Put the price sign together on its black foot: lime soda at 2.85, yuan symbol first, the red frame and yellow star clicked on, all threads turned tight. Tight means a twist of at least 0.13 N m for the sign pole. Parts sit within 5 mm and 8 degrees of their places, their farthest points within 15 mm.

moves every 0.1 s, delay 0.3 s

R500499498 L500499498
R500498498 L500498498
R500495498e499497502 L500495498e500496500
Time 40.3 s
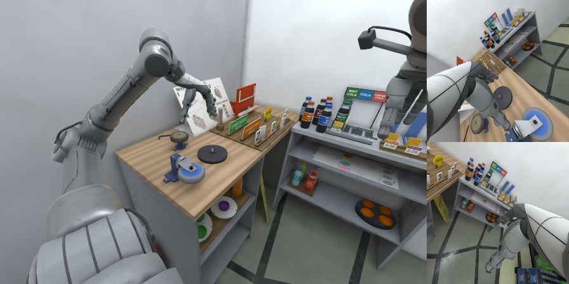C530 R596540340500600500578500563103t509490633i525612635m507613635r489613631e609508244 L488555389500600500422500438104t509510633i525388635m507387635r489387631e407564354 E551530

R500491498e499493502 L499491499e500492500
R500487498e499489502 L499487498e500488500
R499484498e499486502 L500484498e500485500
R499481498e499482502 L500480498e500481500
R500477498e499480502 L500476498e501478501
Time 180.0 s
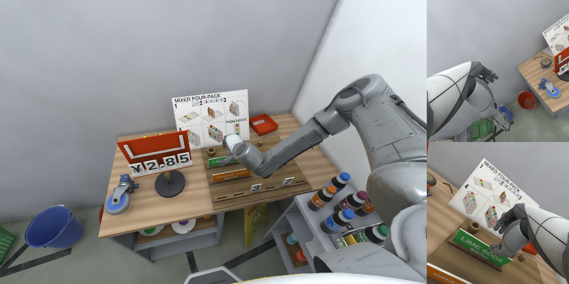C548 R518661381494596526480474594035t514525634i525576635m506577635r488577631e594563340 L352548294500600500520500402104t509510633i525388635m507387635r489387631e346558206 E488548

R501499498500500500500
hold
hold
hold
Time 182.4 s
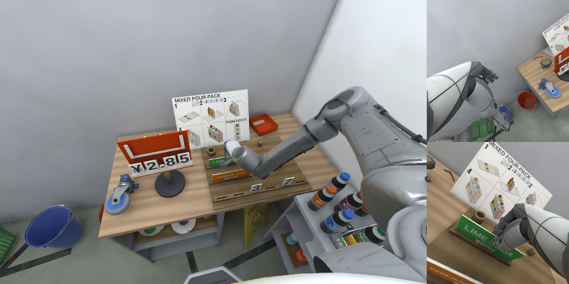C548 R519674383495598521480479596000t517541634i524557635m507557635r488557632e591571339 L352548294500600500520500402104t509510633i525388635m507387635r489387631e346558206 E488548

R502469497t501512496e505477502
R502463497t501513496i498492497r501499499e506470502
R502467497t501513496e505474501
R501476497t501513495e504483500
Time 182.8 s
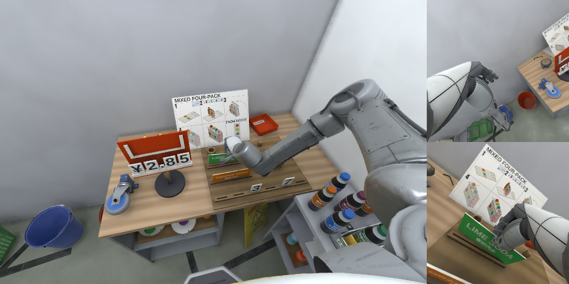C548 R519666383495598521480479596000t517542634i525557636m507556635r488554632e593566340 L352548294500600500520500402104t509510633i525388635m507387635r489387631e346558206 E488548

R502487498t501513495r500499500e502490500
R501495499t501513495
Rt501513496
Rt501513496i499493497
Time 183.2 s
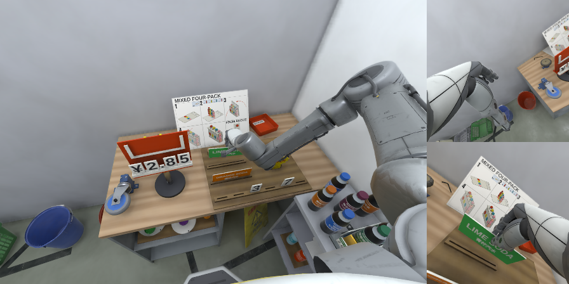C548 R519654382495598521480479596000t517542634i524557635m507556635r489555631e596556340 L352549294500600500520500402104t509510633i525388635m507387635r489387631e346559206 E488548

R500497499t501513496m499497498r500498499
R496490498501500500500t501513495
R490480498503499501500t501513495
R482470497505498501500t501513495e492488504
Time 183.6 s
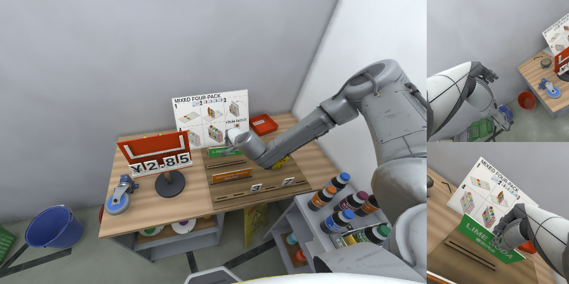C548 R519654382495598520480479596000t517542634i524557635m507556635r489555632e596555340 L352549294500600500520500402104t509510633i525388635m507387635r489387631e346559206 E488548

R478463497505498501500t501513496e489483506
R475458496506498502500t501513496e486479505
R474456496506498502500t501513496
R473456497506498501500t501513496r500499500
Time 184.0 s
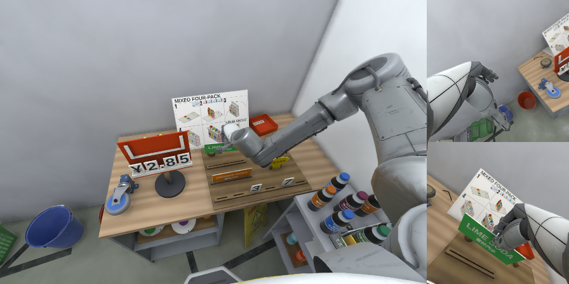C548 R513644381494597525479474594000t517542634i524557635m506556635r489555631e594552341 L352549294500600500520500402104t509510633i525388635m507387635r489387631e346559206 E488548

R474456497506498502500t501513496e483481504
R475456496506499502500t501513496e481480504
R474455496506498502500t501513495r500498499e481479503
R474456496506498501500t500512495e481478503
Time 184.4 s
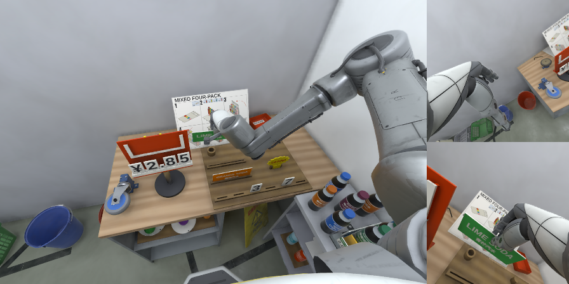C548 R501625381491594534477465591000t517542634i524557635m506556635r489555632e589542343 L352548294500600500520500402104t509510633i525388635m507387635r489387631e346558206 E488548

R474456497504498501500t500512495e480476501
R472458494501498500500t500512496e478472500
R470461489498498499500t500513496e475471499
R468470480496498499500t500513496e471475500
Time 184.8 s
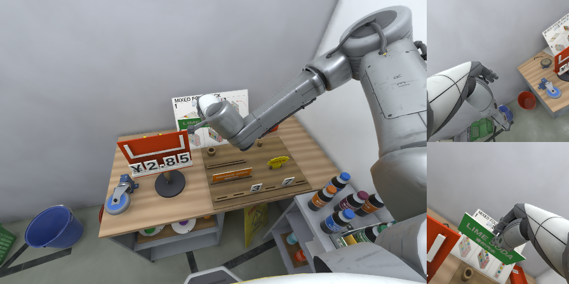C548 R489606380488590541475457587000t517542634i524557635m506556635r489554632e582533344 L352549294500600500520500402104t509510633i525388635m507387635r489387631e347559206 E488548

R466480471494498498500t500513496m500498499e465479500
R465485466493498498500t500513496e462481499
R465486464492498497500t500513496
R465486465492498497500t500513496
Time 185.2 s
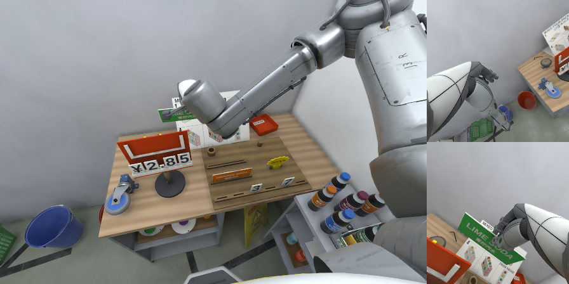C548 R475592374488592537472461588000t517542634i524557635m506556635r489554632e572521344 L352549294500600500520500402104t509510633i525388635m507387635r489387631e347559206 E488548

R466488466492498497500t500512495e462486495
R467495471493499497500t500512495e460490494
R470503479494499496500t500512495e460496494
R481510492497500496500t500512496
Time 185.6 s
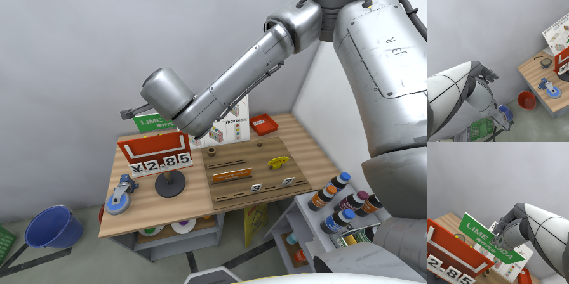C548 R460587359492596526468473591000t517542634i524557635m506556635r489554632e556513343 L352549294500600500520500402104t509510633i525388635m507387635r489387631e347558206 E488548

R492513502499501498500t500512496
R499509504t500512496
R503502502500500500500t500512496
Rt500512496
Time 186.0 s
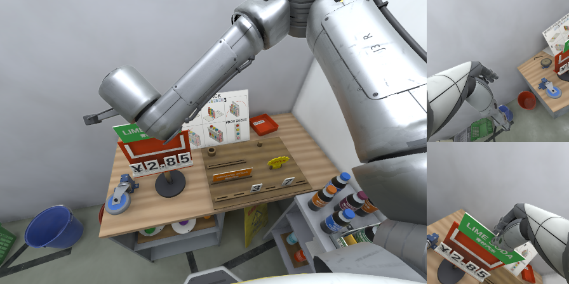C548 R449589352497598519467481592000t517542634i524557635m506556635r489554632e541511341 L352549294500600500520500402104t509510633i525388635m507387635r489387631e347558207 E488548

Rt500512496
Rt500512496
Rt500512496
Rt500512496
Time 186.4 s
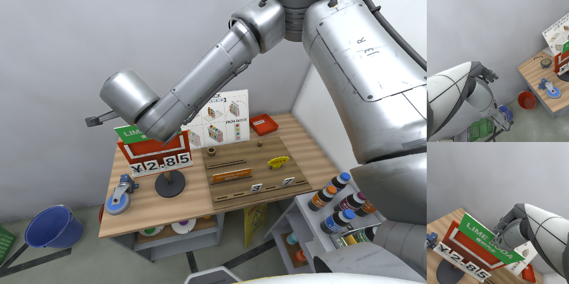C548 R449591353498598519467482593000t517541634i524557635m506556635r489554632e539513341 L352548294500600500520500402104t509510633i525388635m507387635r489387631e347558206 E488548

Rt500512496
R502499499t500512496
Rt499512496
Rt499512496
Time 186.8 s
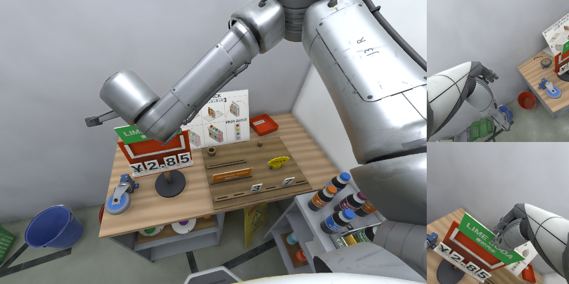C548 R449591353498598519467482593000t517541634i524557635m506556635r489554632e540513342 L352549294500600500520500402104t509510633i525388635m507387635r489387631e347558206 E488548

R502499498t499512496
Rt499512496
Rt499512496
Rt499512496
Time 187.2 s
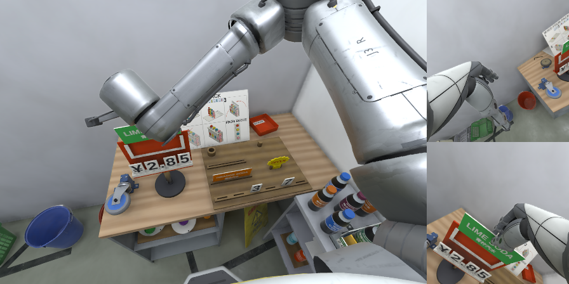C548 R448591353498598519467482593000t517541634i524557635m506556635r489554632e539513342 L352548294500600500520500402104t509510633i525388635m507387635r489387631e347558206 E488548

R502498499t499512496
R501499501t499512496
R500500503501501498500t499512496
R499501505t499512496
R499501504501501499500t499512496
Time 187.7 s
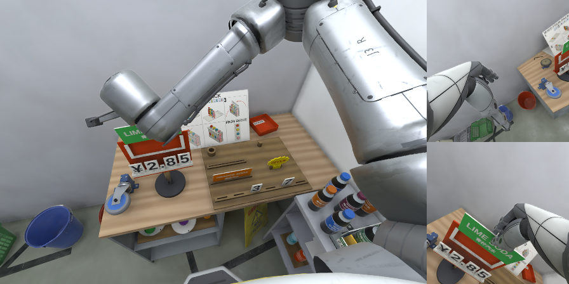C548 R449591353498598519467482593000t517541634i524557635m506556635r489554632e539513342 L352549294500600500520500402104t509510633i525388635m507387635r489387631e347558206 E488548

R500502503t499512496
R501503502t499512496
R502503500t499512496
R502504499t499512496
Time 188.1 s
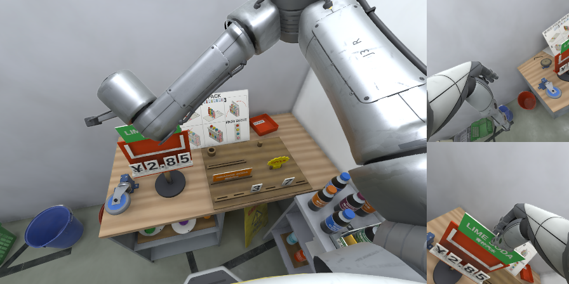C548 R448592355500598520468481593000t517541634i524557635m506556635r489554632e538513341 L352549294500600500520500402104t509510633i525388635m507387635r489387631e347558206 E488548

R501504499t499512496
R500503499500499499500t499512496
R499502499500498499500t499512496
R498502498500498500500t499512496
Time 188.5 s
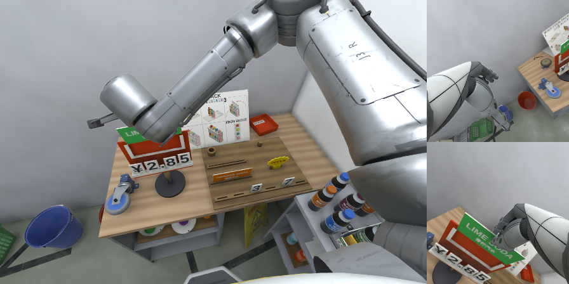C548 R448594356500598520468481593000t517541634i524557635m506556635r489555632e537515342 L352548294500600500520500402104t509510633i525388635m507387635r489387631e347558206 E488548

R499501498500498501500t499512496
R501501499500498502500t499512496
R503502499500499503500t499512496m500498500e504503502
R504503499499499503500t499512496i499492497
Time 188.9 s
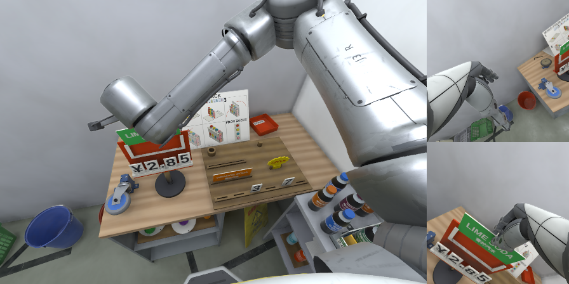C548 R447596356500598520465482592000t517541634i524557635m506556635r489555632e537516342 L352549294500600500520500402104t509510633i525388635m507387635r489387631e347558206 E488548

R505503499499500503500t498512496
R505503499499501503500t498512496
R504502499500501503500t498512496
Rt498512496
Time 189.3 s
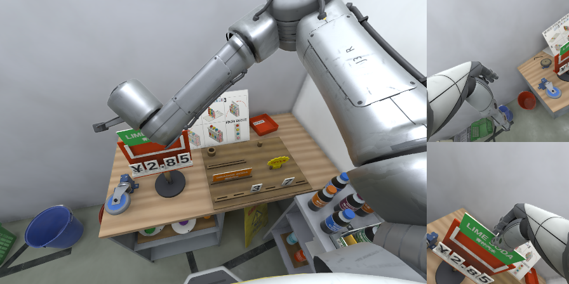C548 R447597356496598519464481592000t517541634i525557635m506556636r489554631e538517343 L352548294500600500520500402104t509510633i525388635m507387635r489387631e347558206 E488548

R502499499500500500500t498512496
Rt498512496
Rt498512496m500498499
Rt498512496
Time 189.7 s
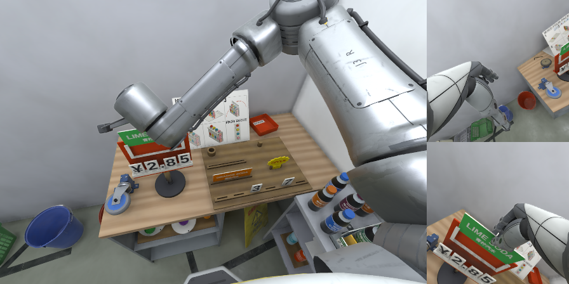C548 R448598356494598519466480592000t517541634i525557635m506556636r489554631e541519344 L352549294500600500520500402104t509510633i525388635m507387635r489387631e347558206 E488548

R501500499t498512496
R501503501497500500500t498512496
R502505503494500500500t498512496
R502507505493500499500t498512496
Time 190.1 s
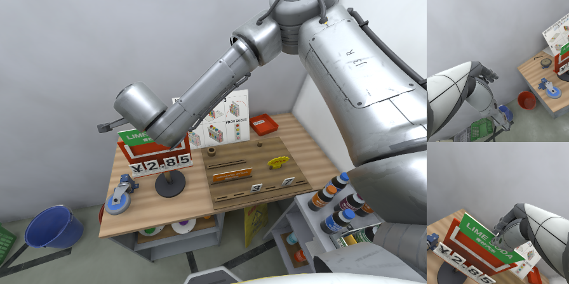C548 R448598356494598519466481592000t517541634i525557635m506556636r489554631e541519344 L352549294500600500520500402104t509510633i525388635m507387635r489387631e347558206 E488548

R501509504494500499500t498512496
R501511502t498512496
R502512500499500500500t498512496e498508502
R502512499t498512496e496507501
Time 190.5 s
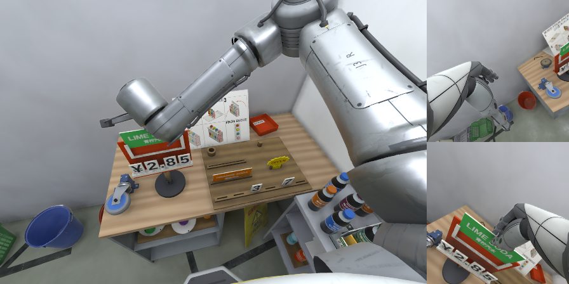C548 R448601357495599510466489593000t517541634i525557635m506556636r489554631e542521344 L352549294500600500520500402104t509510633i525388635m507387635r489387631e347558206 E488548

R502510499t498512496
R501505499t498512496
Rt498512496
R502499499t498512496
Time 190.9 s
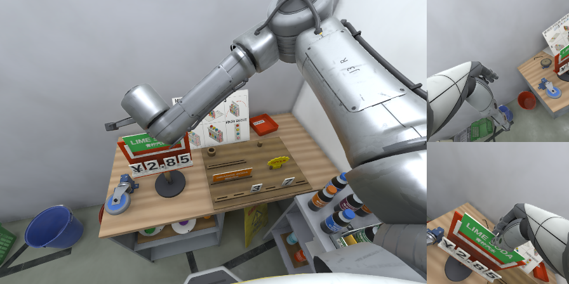C548 R448607358495600508466491594000t517541634i525557635m506556636r489554631e541524345 L352548294500600500520500402104t509510633i525388635m507387635r489387631e347558206 E488548

Rt498512496
Rt498512496
Rt499507498i499496498m500499499r500499500
R501499499t500501500i500499500m500499500r500499500
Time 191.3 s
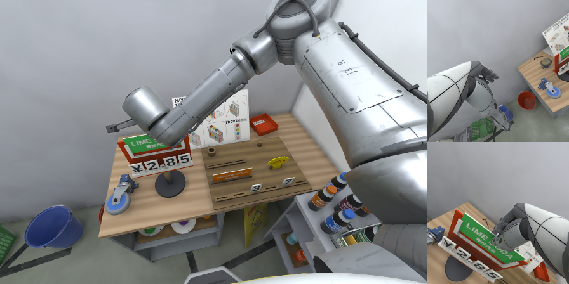C548 R448608358495600508466491594000t517541634i525557635m506556636r489554631e541525345 L352548294500600500520500402104t509510633i525388635m507387635r489387631e347558206 E488548

Rt500499500i500501500m500501500r500501500
hold
Rt500500499i500501500m500502500r500502500
Rt500499500i500501500m500502500r500502500
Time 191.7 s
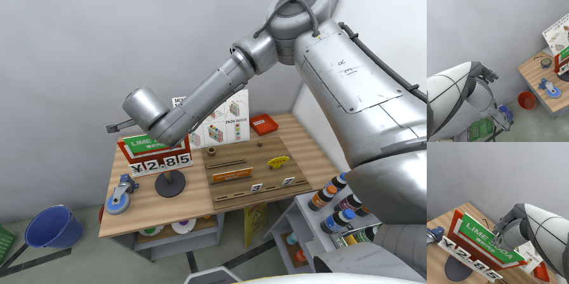C548 R448608358495600508466491594000t517540635i525557635m506556636r489554632e541525345 L352548294500600500520500402104t509510633i525388635m507387635r489387631e347558206 E488548

R502495498t499495500i500506500m500507500r500507500
R502488497t499492500i500509500m500510500r500509499
R503482494t499494500r500509499
R505480487t500498500i500505500r500507500
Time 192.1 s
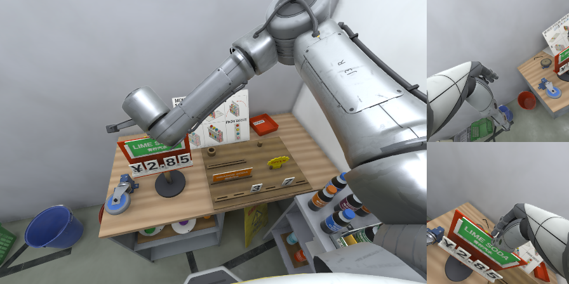C548 R448607358495600508466491594003t517539634i525558635m506558636r489556632e541525345 L352548294500600500520500402104t509510633i525388635m507387635r489387631e347558206 E488548

R506481482
R506483481e500485496
R505488485r500501500e498488496
R503494492
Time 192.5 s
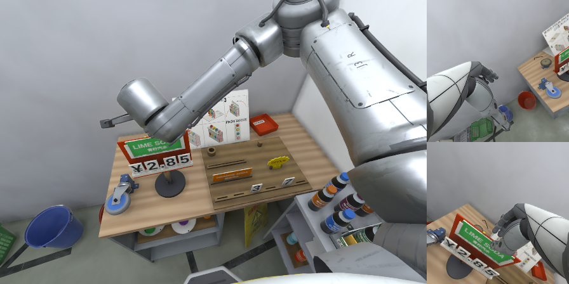C548 R449600354495600509466490594018t516533634i525567635m506567636r489567631e542521344 L352548294500600500520500402104t509510633i525388635m507387635r489387631e347558206 E488548

hold
hold
hold
R512500501t500499500i500501500m500501500r500501500
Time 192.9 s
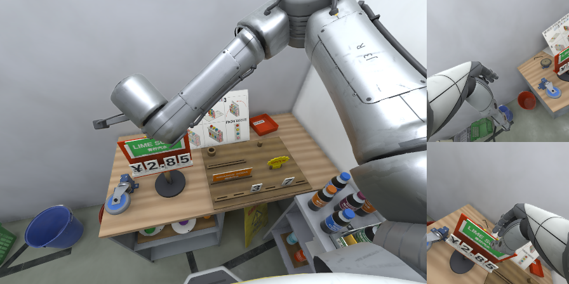C548 R450596349495600509466490594017t516534634i525567635m506567636r489568631e542516343 L352548294500600500520500402104t509510633i525388635m507387635r489387631e347558207 E488548

R525501503t499496500i500504500m500504500r500504500
R538503507500501500500t499492500i500508500m500508500r500508500
R545506510500502500500t498490500i500510500m500510500r500510500e539503503
R549510511t498491500i500509500m500510500r500509500e542505501
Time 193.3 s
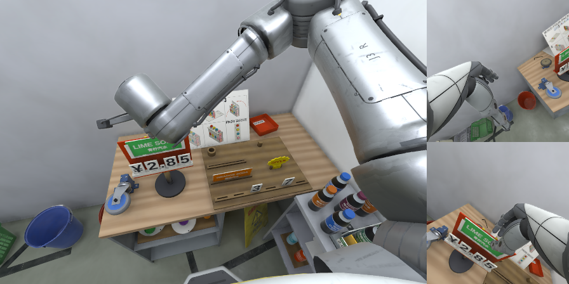C548 R453597350495600508466490594018t516533634i525568635m506568636r489569631e544516343 L352549294500600500520500402104t509510633i525388635m507387635r489387631e347558206 E488548

R550514510501502500500i500506500m500506500r500506500e544509500
R549517510e545514499
R547519509e543516497
R547521509500502500500e543516495
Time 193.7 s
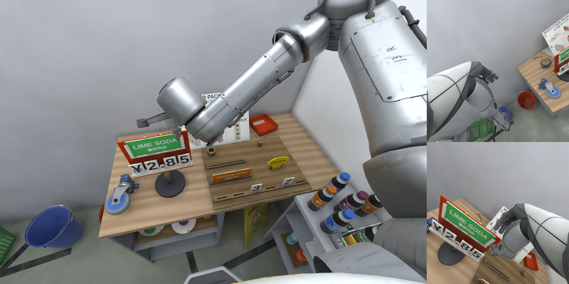C548 R472600354495599509468490594040t514523634i525579635m506579636r489579631e561518344 L352548294500600500520500402104t509510633i525388635m507387635r489387631e347558206 E488548

R548522509e541518491
R547522510501502499500e541518490
R547523510e540517488
R546523510500501500500e540515485
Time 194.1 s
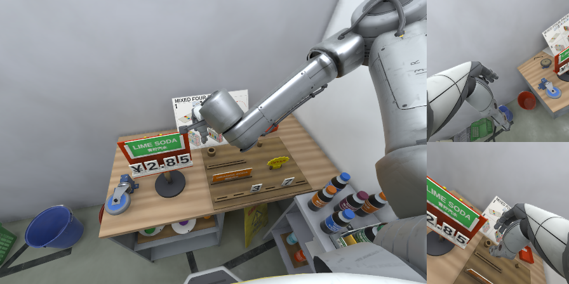C548 R492609359495599510470489595043t514521634i525581635m506581636r489581631e581524343 L352549294500600500520500402104t509510633i525388635m507387635r489387631e347559206 E488548

R546523509500502500500e539515483
R547523509e536514481
R547522510501501500500e535512479
R547523510501501500500e533511478
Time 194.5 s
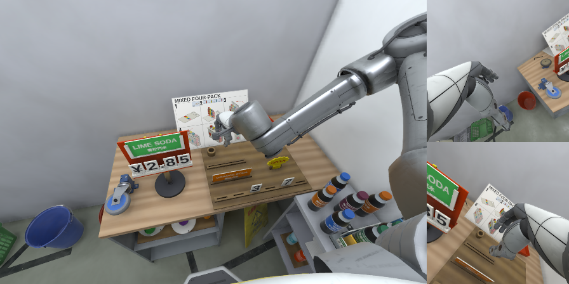C548 R512619363496599510472489595043t514521634i525581635m506581636r489581631e599531337 L352549294500600500520500402104t509510633i525388635m507387635r489387631e346558206 E488548

R546522509501502501500e529510478
R547522510
R547523510500502500500
R546523510
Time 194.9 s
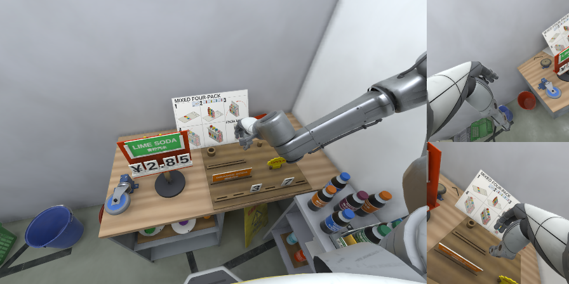C548 R531629368496599512474488596043t514521634i525581635m506581636r489581631e614537328 L352548294500600500520500402104t509510633i525388635m507387635r489387631e346559206 E488548

R546522510501502500500e519507481
R547522509e516507482
R546523509501501500500e515509483
R546523509501502500500e514510484
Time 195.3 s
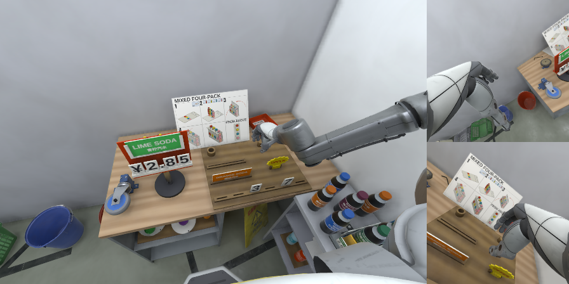C548 R551640372497599512476488596043t514521634i525581635m506581636r489581631e626541318 L352549294500600500520500402104t509510633i525388635m507387635r489387631e346559206 E488548

R545523509e512511486
R540525508e508515490
R533527507500501500500
R519526504
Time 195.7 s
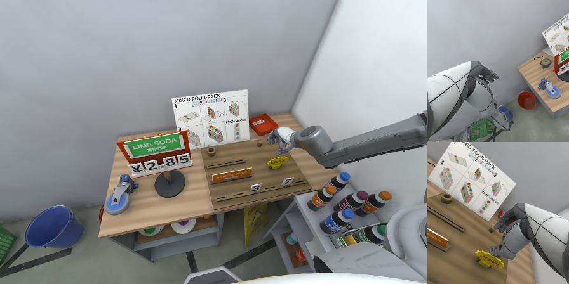C548 R571650377497599513478486597043t514521634i525581635m506581636r489581631e632544310 L352548294500600500520500402104t509510633i525388635m507387635r489387631e346559206 E488548

R507520501501501500500
R502511499
R500503499
hold
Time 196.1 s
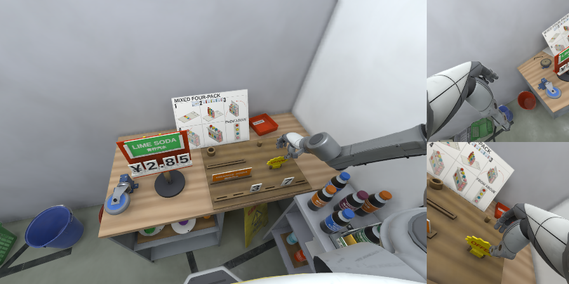C548 R582661379497599513479487597043t514521634i525581635m506581636r489581631e635551307 L352548294500600500520500402104t509510633i525388635m507387635r489387631e346558206 E488548

hold
hold
hold
hold
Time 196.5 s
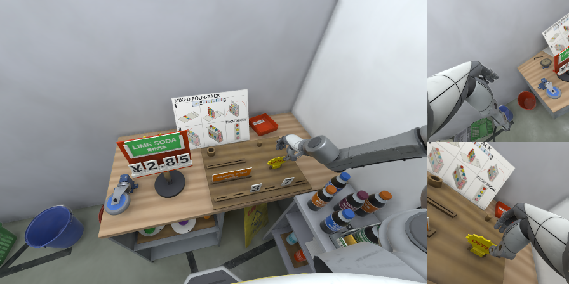C548 R583663379497599514479486597043t514521634i525581635m506581636r489581631e635554307 L352548294500600500520500402104t509510633i525388635m507387635r489387631e346558206 E488548

R500499499
R499499499
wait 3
R500506499t501505500i500497500m500496500r500497500
R500513499t501506500i500495500m500494500r500495500
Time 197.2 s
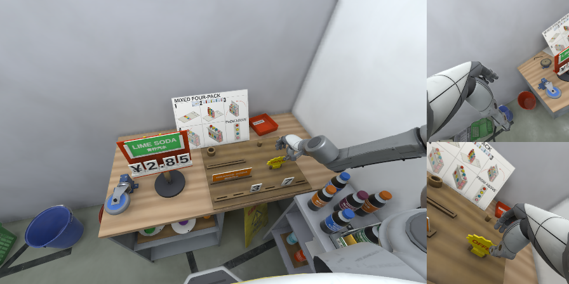C548 R582663379497599514480486597043t514521634i525581635m506581636r489581631e635554307 L352548294500600500520500402104t509510633i525388635m507387635r489387631e346558206 E488548

R500515499t501506500
R500514499t501505500i500496500m500494500r500495500
R500514499t501504500i500496500m500494500r500495500e495511505
R500514499t501504500i500496500m500494500r500495500
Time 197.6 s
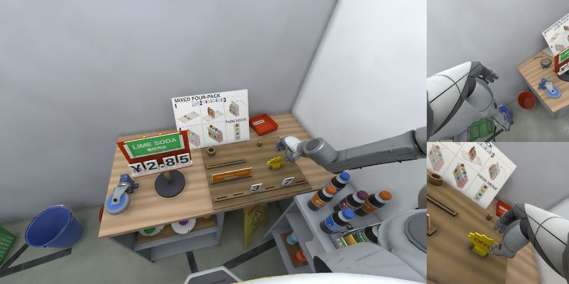C548 R582667379497599514480486597035t514526634i525577635m506576636r489578631e634557308 L352548294500600500520500402104t509510633i525388635m507387635r489387631e346558206 E488548

R500514499t501504500i500496500m500494500r500495500
R500512499t501504500i500496500m500494500r500495500
R501506499t501504500i500496500m500494500r500495500
Rt501504500i500495500m500494499r500495500
